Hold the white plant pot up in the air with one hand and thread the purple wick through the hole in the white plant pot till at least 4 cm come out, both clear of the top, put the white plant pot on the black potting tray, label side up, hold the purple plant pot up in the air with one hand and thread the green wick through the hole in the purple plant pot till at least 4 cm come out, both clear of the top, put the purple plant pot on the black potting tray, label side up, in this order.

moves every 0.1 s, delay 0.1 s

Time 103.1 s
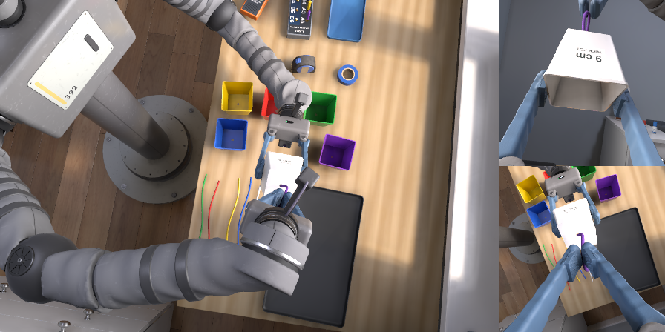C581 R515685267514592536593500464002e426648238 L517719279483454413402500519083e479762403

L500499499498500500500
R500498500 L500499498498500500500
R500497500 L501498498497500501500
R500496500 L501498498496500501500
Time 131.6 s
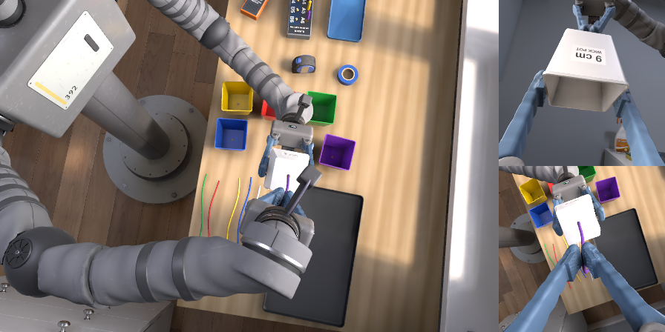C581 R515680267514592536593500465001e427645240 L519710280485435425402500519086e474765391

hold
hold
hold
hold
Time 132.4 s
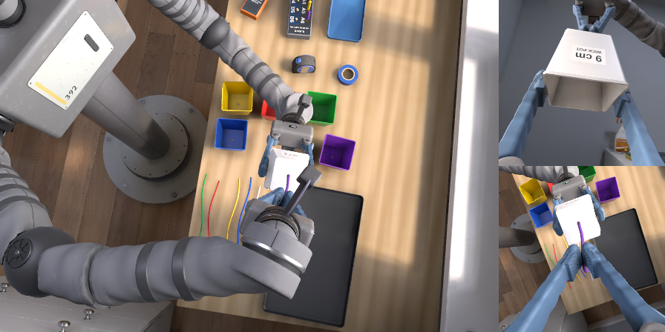C581 R515680267514592536593500465001e427645240 L519710280485435425402500519086e474765391

hold
hold
hold
hold
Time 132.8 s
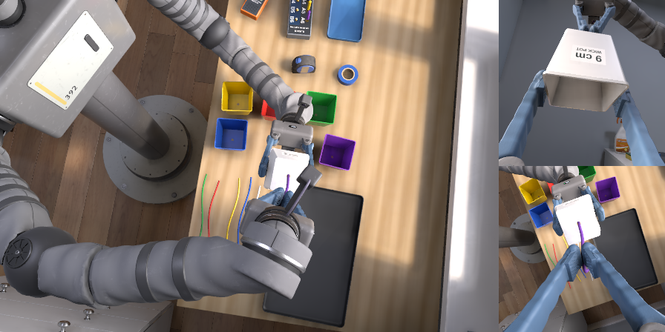C581 R515680267514592536593500465001e427645240 L519710280485435425402500519086e474765391

L500499500
L500498499501500500500
L499497498502500500500
L499495497504500499500
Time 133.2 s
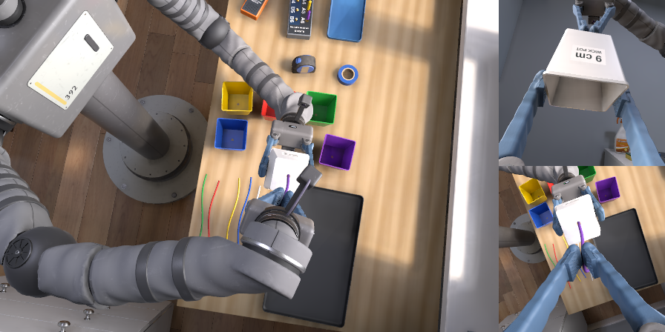C581 R515680267514592536593500465001e427645240 L519710280485435425402500519086e475765391

L498494496506500499500
L498492496508500498500
L497491495509500498500
L497488495510500498500
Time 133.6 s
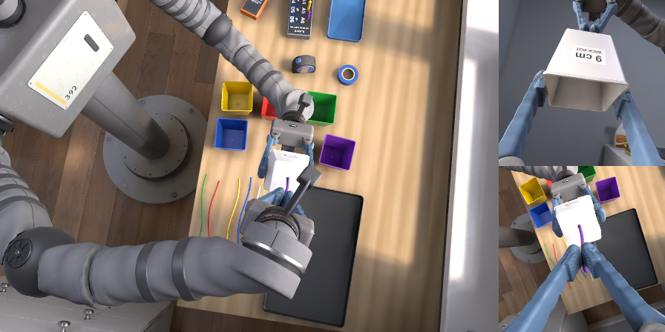C581 R515680267514592536593500465001e427645240 L519708279485439422402500519086e477764393

L498487496511500498500e524484522
L498487497512500498500
L499487498512500498500
L498488499512500498500
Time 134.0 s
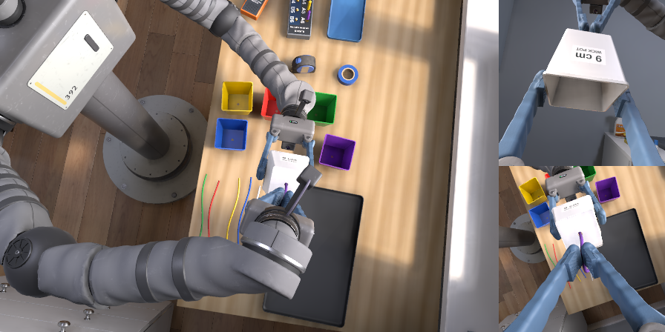C581 R515680267514592536593500465001e427645240 L518704277484449416402500519086e483760398

L499488500511500497500
L499489501511500497500
L500490501511500498500
L500492501510500498500
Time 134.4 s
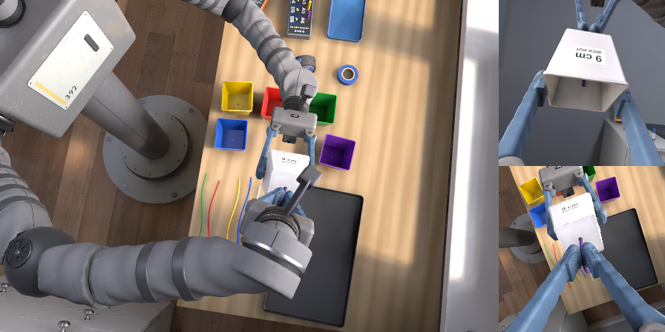C581 R515680267514592536593500465001e427645240 L518701277483460410402500519086e491752405

L500494502508500499500
L500495502507500499500
L500496501505500499500
hold
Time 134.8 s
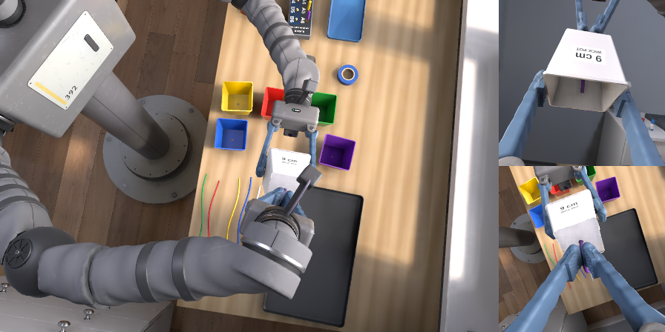C581 R515680267514592536593500465001e427645240 L518698277482469407402500519086e498745411

L500498500
hold
hold
hold
